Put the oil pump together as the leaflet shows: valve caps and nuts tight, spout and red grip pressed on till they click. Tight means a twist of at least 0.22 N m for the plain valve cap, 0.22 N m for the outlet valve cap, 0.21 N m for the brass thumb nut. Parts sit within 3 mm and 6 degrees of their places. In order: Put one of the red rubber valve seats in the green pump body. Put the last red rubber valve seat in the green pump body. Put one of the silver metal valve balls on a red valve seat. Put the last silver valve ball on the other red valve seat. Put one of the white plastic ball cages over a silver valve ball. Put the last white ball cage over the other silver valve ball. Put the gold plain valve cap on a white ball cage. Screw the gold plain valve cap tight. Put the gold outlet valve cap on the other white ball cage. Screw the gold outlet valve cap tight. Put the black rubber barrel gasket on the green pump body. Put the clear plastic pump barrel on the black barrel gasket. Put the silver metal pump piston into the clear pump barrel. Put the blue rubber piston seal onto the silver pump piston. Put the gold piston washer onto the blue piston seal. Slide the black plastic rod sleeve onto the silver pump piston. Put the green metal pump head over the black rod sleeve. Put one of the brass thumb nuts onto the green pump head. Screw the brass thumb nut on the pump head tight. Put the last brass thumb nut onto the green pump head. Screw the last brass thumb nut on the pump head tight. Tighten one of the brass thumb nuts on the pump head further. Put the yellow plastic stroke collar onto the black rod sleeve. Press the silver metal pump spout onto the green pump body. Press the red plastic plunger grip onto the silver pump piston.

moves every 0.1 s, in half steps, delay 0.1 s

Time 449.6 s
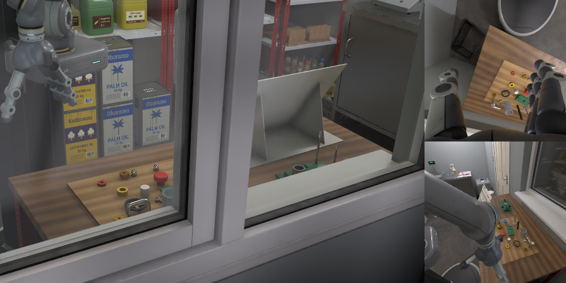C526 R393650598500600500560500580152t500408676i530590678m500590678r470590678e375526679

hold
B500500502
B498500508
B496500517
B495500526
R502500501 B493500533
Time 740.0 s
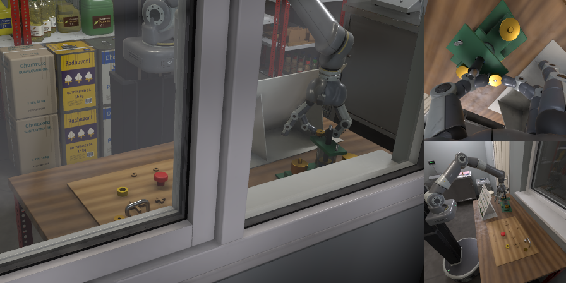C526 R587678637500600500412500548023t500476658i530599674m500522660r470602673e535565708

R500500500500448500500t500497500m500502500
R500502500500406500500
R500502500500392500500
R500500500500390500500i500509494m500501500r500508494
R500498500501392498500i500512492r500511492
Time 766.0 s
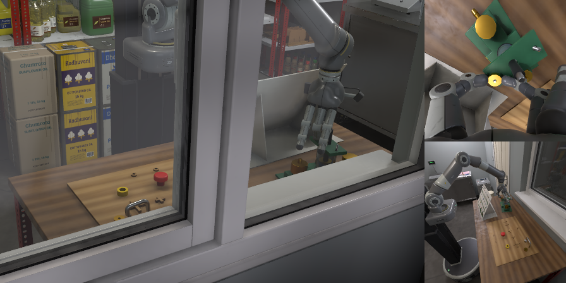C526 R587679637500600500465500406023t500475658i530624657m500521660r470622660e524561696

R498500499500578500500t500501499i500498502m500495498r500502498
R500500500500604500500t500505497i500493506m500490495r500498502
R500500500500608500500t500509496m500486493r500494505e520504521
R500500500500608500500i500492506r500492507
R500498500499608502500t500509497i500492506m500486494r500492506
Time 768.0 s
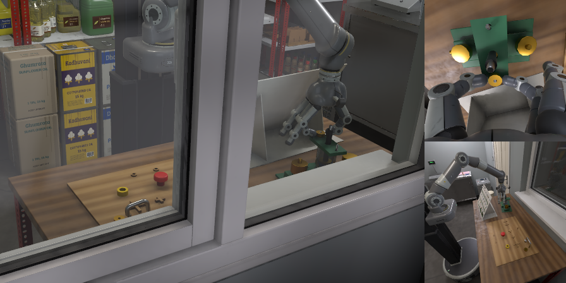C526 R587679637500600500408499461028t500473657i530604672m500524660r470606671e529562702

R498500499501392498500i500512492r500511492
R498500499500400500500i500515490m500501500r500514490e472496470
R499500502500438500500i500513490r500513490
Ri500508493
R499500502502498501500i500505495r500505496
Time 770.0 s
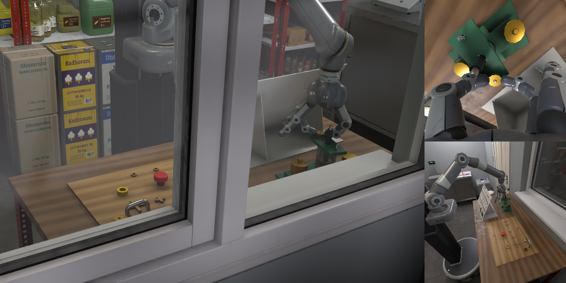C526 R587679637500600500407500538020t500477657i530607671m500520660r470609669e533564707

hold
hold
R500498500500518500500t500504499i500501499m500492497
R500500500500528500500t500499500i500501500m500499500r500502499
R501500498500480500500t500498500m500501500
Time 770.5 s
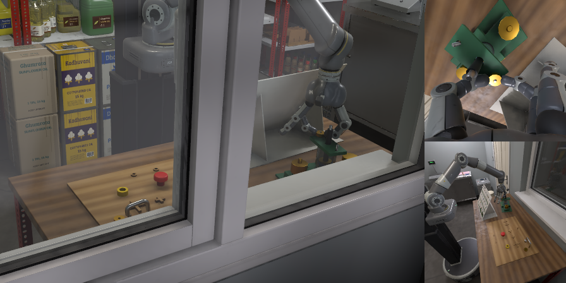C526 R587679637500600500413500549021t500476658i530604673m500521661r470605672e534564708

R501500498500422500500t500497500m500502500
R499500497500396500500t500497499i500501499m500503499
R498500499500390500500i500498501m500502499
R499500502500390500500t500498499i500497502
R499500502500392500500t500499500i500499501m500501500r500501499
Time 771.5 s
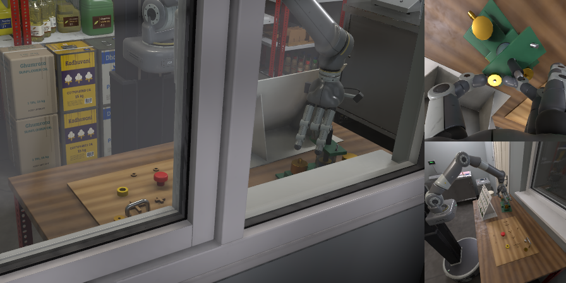C526 R587679637500600500455500411029t500472658i530618663m500525660r470617663e525562697

Rr500505496
R500498500500498500500t500504500i500506495m500496500r500507494
R500498500500480500500t500505500m500495500
R500500500500472500500m500495500e489498490
R498500499500520500500t500499500m500495500r500502498
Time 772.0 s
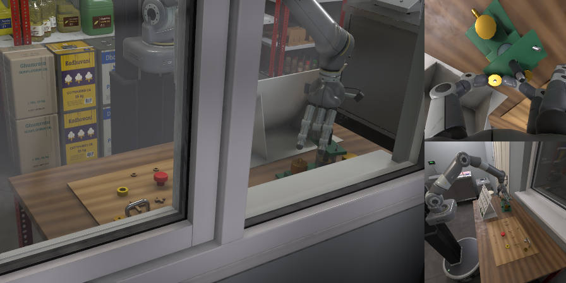C526 R587679637500600500465500406023t500476658i530623659m500522660r470624658e524562696

R498500499500578500500t500500499i500501499m500497498
R500500500500604500500t500504498i500498502m500492496r500497502
R502500501500608500500t500509496i500494505m500488493r500494505
R500500500498610499500i500491507m500487493r500492506
R500498500498610499500t500509496i500490507m500486494r500493505
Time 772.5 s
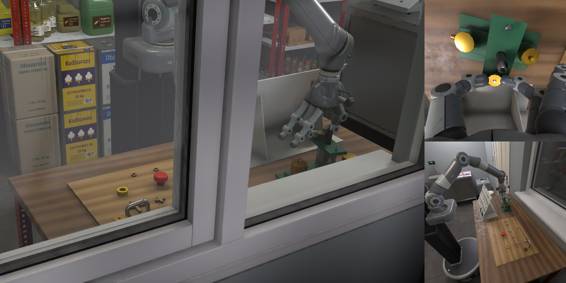C526 R587679637500600500405500470021t500476657i530616664m500520659r470615666e529562702

R500498500500608500500i500493505r500495503
R500500500500600500500r500499501
R501500498499560502500i500501499
R501498498499520502500
R501500498500502500500
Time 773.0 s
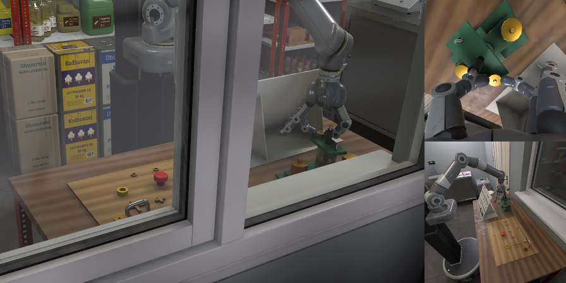C526 R587679637500600500408500539020t500477657i530604673m500520660r470608670e534564707

Rm500486493r500500499
Rt500506498i500504498m500489495
Rt500502499i500502499m500496498
Rt500499500i500501500m500501500r500503498
Rt500498500m500502500
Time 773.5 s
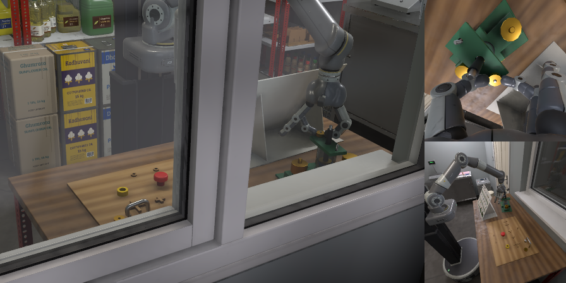C526 R587679637500600500408500538023t500476657i530604673m500522660r470603673e534564707

R500496500t500496500m500502500
R500480500t500495500m500503500
R498462499t500492500i500510493m500508499r500511492
R496452499500498500500t500494501i500514490m500507500r500510493
R493450496500496500500i500513490m500505500r500516488
R484446491500492500500i500512491r500514489
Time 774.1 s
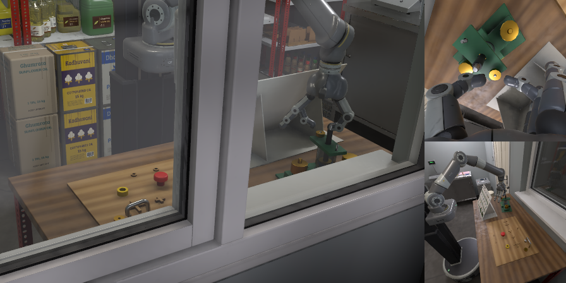C526 R586670637500600500407500537038t500469658i530614666m500529660r470609669e531560709

R475448486502490501500i500509493r500510493
R468458483502486501500
R463474479500484500500i500502498r500505496
R459490476499482502500r500506495
R454502472501482503500
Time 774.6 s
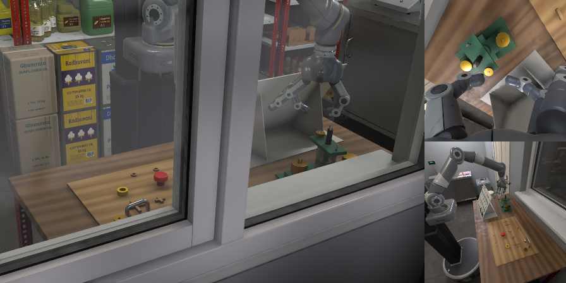C526 R578660632500600500403500525040t500467658i530624658m500530660r470621660e525554707

R445510467502478501500i500501499
R435514462500472500500
R425514459500470500500
R422514455500468500500
R421516453499466502500e459494464
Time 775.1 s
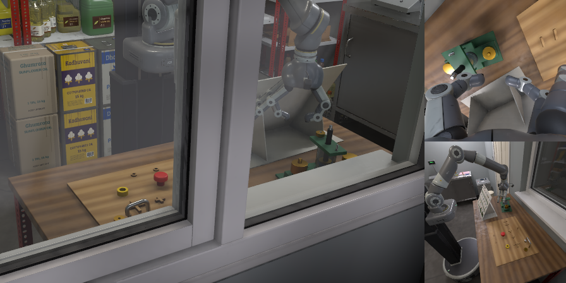C526 R561663622500600500400500500040t500467658i530625657m500530660r470625657e517553699

R419516452499466502500e459498464
R417516452500466500500
R415516451500464500500
R411516450499462502500
R409518449499462502500
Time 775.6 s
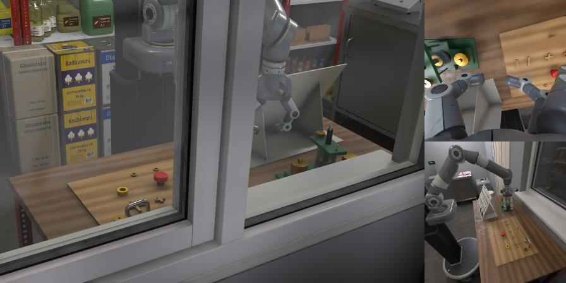C526 R538667608499600500406499466040t500467658i530625657m500530660r470625657e506553689

R413518450500464500500
R419516452500466500500
R421516453498468499500
R420516455498468499500
R417514452497466501500
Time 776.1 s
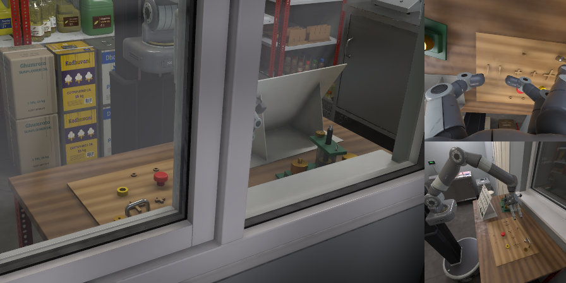C526 R516672594499600499423498436040t500467658i530625657m500530660r470625657e494556679

R413516450499464502500
R411518450500462500500
R410518447498462499500
R413518450498464499500
R418516454497466501500
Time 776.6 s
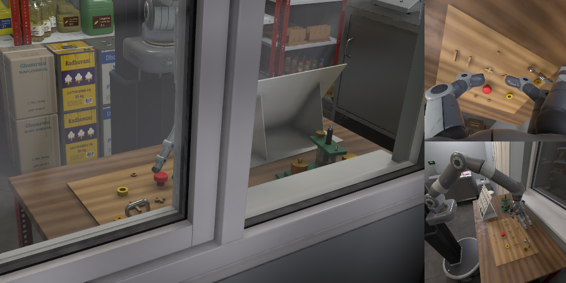C526 R491677580499600498450498413040t500467658i530625657m500530660r470625657e481564668

R420516455497466501500
R421516453498466499500
R419516452498466499500
R419516452498466499500
R425514459497470501500
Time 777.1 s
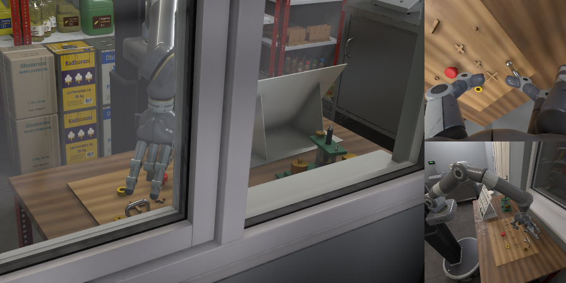C526 R469681567500600497482497402040t500467658i530625657m500530660r470625657e467575659

R432514463497474501500
R445514467500476500500
R452518472500480500500
R461528477497484501500
R471536484497488501500
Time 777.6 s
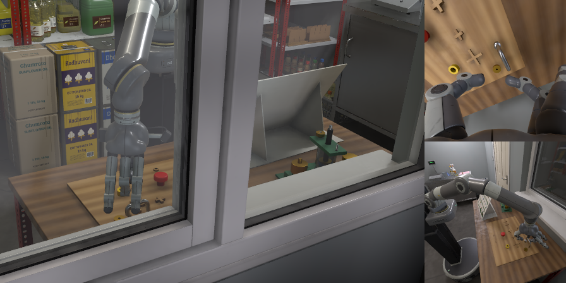C526 R453686557500600497505497400040t500467658i530625657m500530660r470625657e458589654

R486546491
R497552497
R500544500
R500530500
R501514498
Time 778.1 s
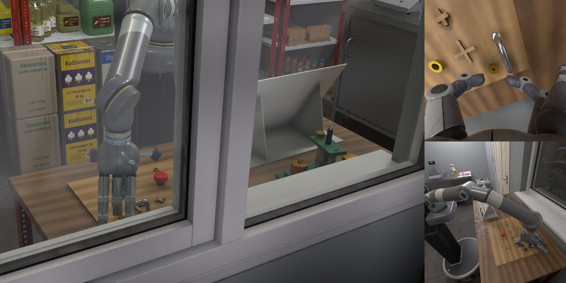C526 R450698556500600496509496400040t500467658i530625657m500530660r470625657e457597651

hold
hold
hold
hold
R499512502
R499526502
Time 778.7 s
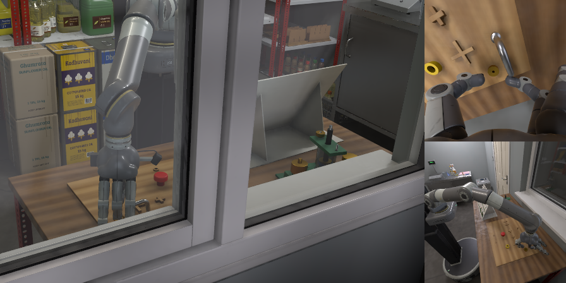C526 R451699555500600496509496400040t500467658i530625657m500530660r470625657e457597651

R499532502
R500530500
R500524500
R502520501
R500510500
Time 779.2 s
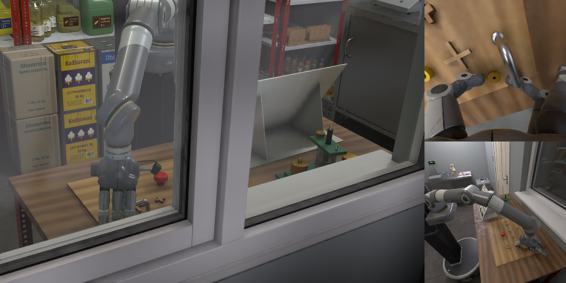C526 R450707556500600496509496400040t500467658i530625657m500530660r470625657e457602650

R500502500
hold
hold
Rt500506500m500495500
hold
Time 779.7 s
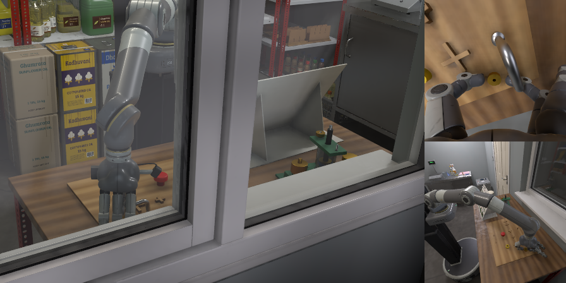C526 R451708556500600496509496400040t500467658i530625657m500530660r470625657e457602650

Rm500495500
Rt500503500m500495500
Rt500502500m500495500
Rt500503500m500495500
Rt500498499m500495500
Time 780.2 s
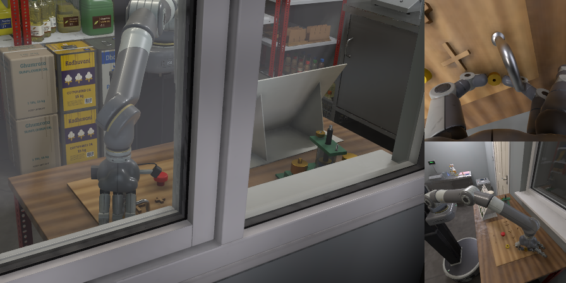C526 R451708556500600496509496400026t500473658i530625657m500522660r470625657e457602650

Rm500495500
Rt500501499i500499501m500498499r500499501
Rt500504499i500493506m500497498r500495504
R500496500r500492507
R500488500t500505498i500493506m500496498r500492507
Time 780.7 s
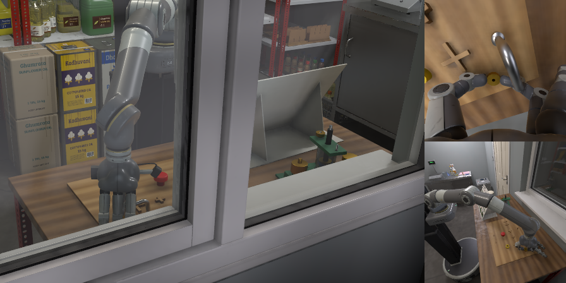C526 R451708556500600496509496400023t500473658i530623658m500519660r470623658e457602650

R500476500i500492506r500492506
R499468502t500504499i500492506r500494505
R499456502i500492506m500495498r500495504
R500440500i500493505r500494504
R502430501r500497502
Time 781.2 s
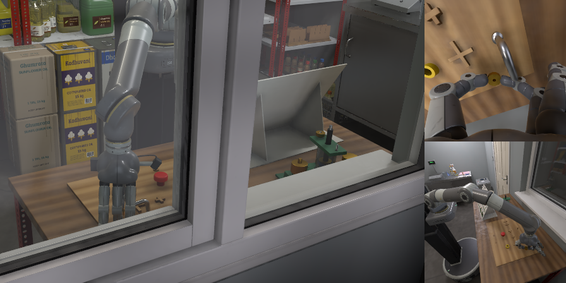C526 R450699556500600496509496400022t500474658i530611668m500520660r470613667e457595652

R504430501i500499501r500499500
R511444504
R528462511503504499500
R541476518503506499500i500502498
R550484521500506500500
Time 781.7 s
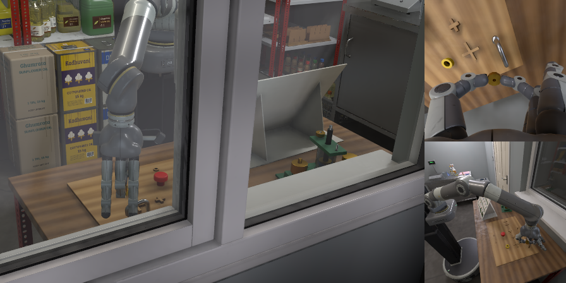C526 R455685558501600496507496400022t500474658i530609670m500520660r470605672e460585655

R560488524500508500500
R572486530500510500500
R586484534502512501500e539456523
R589482536502512501500
R587484535500512500500
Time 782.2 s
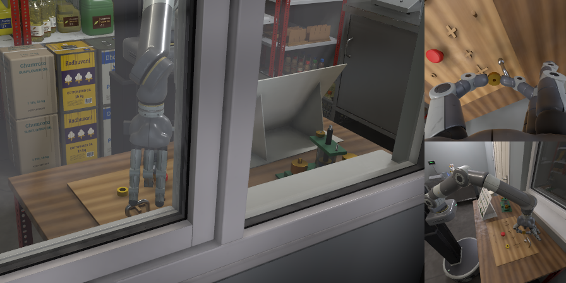C526 R474681566500600496498496400022t500474658i530605672m500520660r470604672e471573660

R587484535500512500500
R587482535500510500500
R587482535502510501500
R591484536503512499500
R595484537501512498500
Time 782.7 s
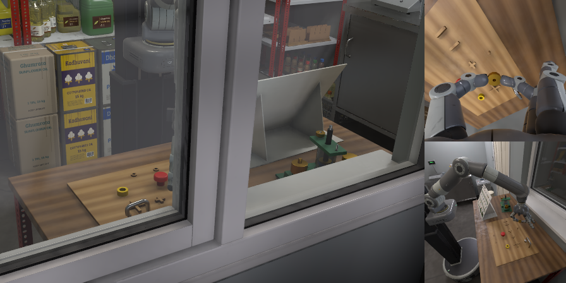C526 R498676576499600496487496401022t500474658i530605672m500520660r470604672e483565667

R595482537500512500500
R589482536502512501500
R586484534502512501500
R584484534500512500500
R587484535500510500500
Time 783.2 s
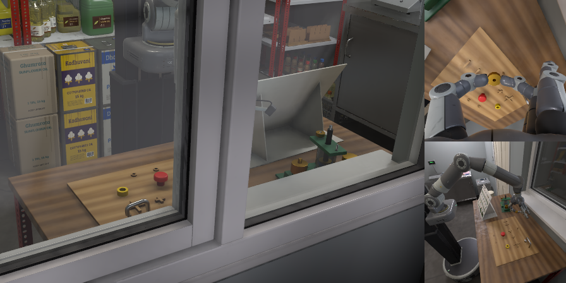C526 R523672586499600497475496403022t500474658i530605672m500520660r470604672e496562674

R593482537500512500500
R595484537500512500500
R595482537500512500500
R593482537500512500500
R589484536501512498500
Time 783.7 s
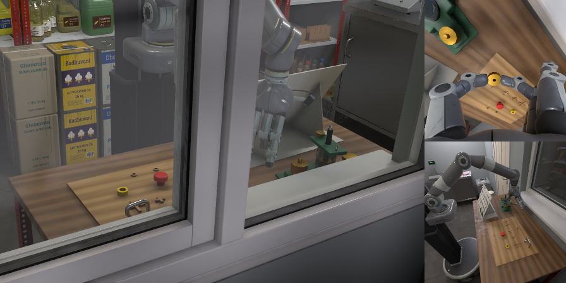C526 R549667596498600496464496407022t500474658i530605672m500520660r470604672e508562681

R586484534501512498500
R584484532500510500500
R584484534500510500500
R580486532500510500500
R571486527500510500500
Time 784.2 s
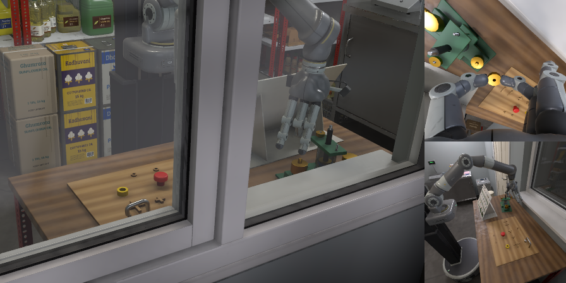C526 R572663606498600497454496411022t500474658i530605672m500520660r470604672e519567686

R560490524500508500500
R554492522501506498500
R548496520501506498500
R547502517500506500500
R547510517500506500500
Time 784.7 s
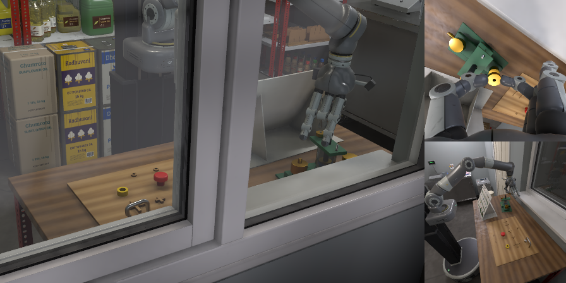C526 R588660613498600497447496415022t500474658i530605672m500520660r470604672e527573688

R537524514
R520538509500502500500
R508542502
R502536501
R500522500
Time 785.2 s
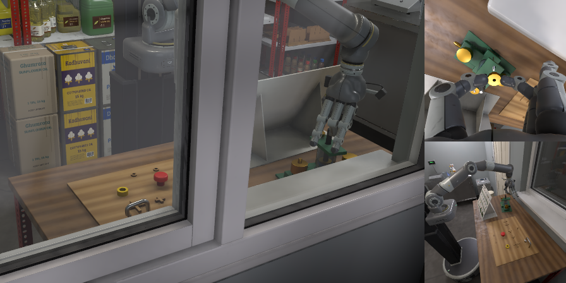C526 R595668615497600497445496417022t500474658i530605672m500520660r470604672e530579688

hold
hold
hold
R497510501
R497520501
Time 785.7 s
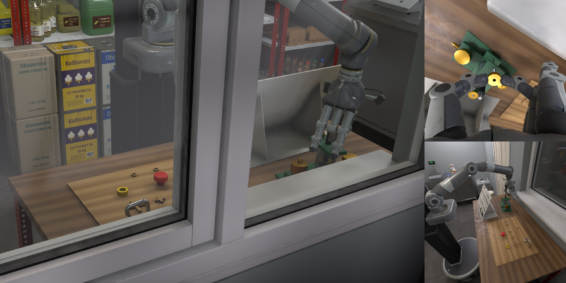C526 R595671615497600497445496417022t500474658i530605672m500520660r470604672e530580687

R498520499
R501512498
R500506500
hold
hold
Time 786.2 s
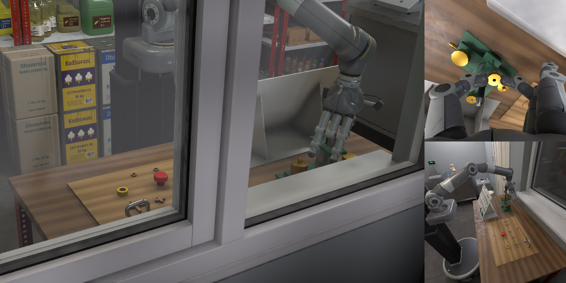C526 R594675615497600497445496417022t500474658i530605672m500520660r470604672e531581687

R498498499
hold
R499500502
hold
R502500501
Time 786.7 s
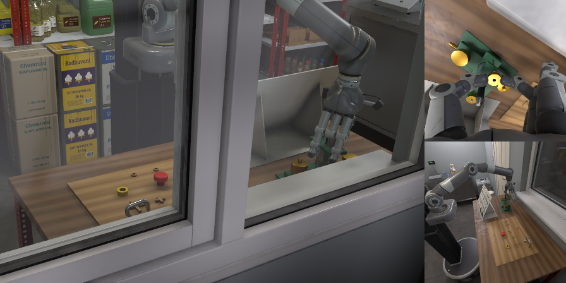C526 R594675615497600497445496417022t500474658i530605672m500520660r470604672e531580687

R501504498500502500500
R498506499
R498504499
hold
hold
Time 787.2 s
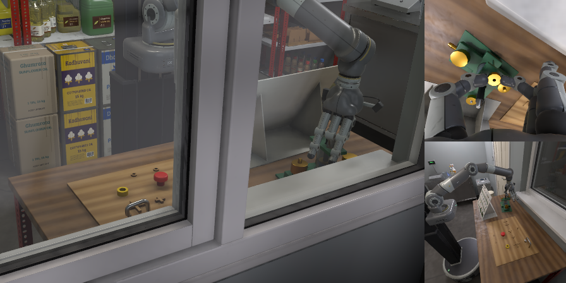C526 R594676615497600497444496417022t500474658i530605672m500520660r470604672e531581687

R500504500
R500508500
R500512500
R500510500500506500500
R498506499500538500500
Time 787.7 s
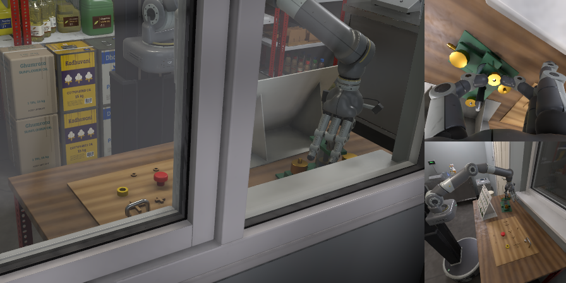C526 R594678615497600497444496417022t500474658i530605672m500520660r470604672e531582687

R498502499500572500500
R500502500500586500500
R499502502500588500500
R499502502500590500500
R500502500500590500500
